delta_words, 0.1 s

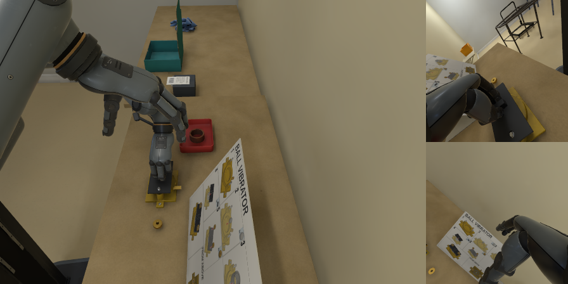R -117 305 371, 0 100 0, 99 0 13, 96, tips 17 -13 122, 29 106 123, 6 107 125, -18 107 121. L -175 705 622, 0 100 -1, 0 1 100, 8, tips 17 -37 123, 25 -61 125, 6 -61 125, -13 -42 57. Base. Camera 778, 0 68 74, 100 1 0

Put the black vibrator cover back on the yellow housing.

R right 0t500500500 L down 5 close 8t504473488i499514495m500513494r500500500 B500500500
